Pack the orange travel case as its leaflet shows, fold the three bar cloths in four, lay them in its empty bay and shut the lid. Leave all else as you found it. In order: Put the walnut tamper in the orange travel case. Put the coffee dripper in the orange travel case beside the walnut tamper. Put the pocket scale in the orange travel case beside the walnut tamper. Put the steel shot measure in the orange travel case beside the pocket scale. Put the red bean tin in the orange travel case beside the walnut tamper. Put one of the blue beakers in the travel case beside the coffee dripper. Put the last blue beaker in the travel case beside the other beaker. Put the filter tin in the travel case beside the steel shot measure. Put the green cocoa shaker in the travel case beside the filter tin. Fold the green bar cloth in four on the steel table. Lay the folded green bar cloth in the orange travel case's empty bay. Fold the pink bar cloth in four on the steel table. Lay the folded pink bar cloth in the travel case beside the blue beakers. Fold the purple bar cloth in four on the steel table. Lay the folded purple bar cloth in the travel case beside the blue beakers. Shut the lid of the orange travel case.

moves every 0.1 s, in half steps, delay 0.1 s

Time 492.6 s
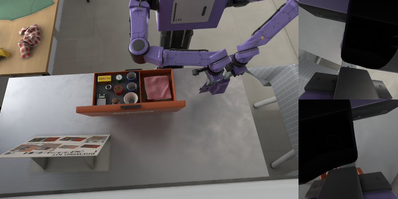C567 R570728369508600503532500405003e485683387 L594727377492600498467500594002e654634428

hold
hold
hold
hold
hold
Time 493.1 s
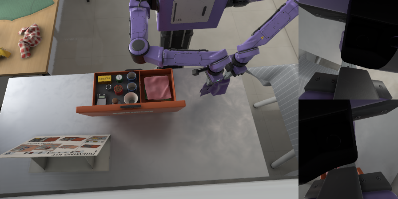C567 R570728369508600503532500405003e485683387 L594727377492600498467500594002e654634428

hold
hold
hold
hold
hold
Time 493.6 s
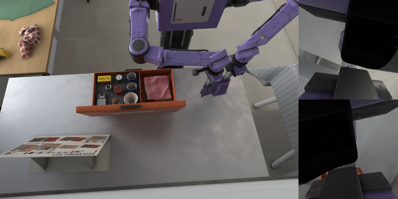C567 R570728369508600503532500405003e485683387 L594727377492600498467500594002e654634428

hold
hold
hold
hold
hold
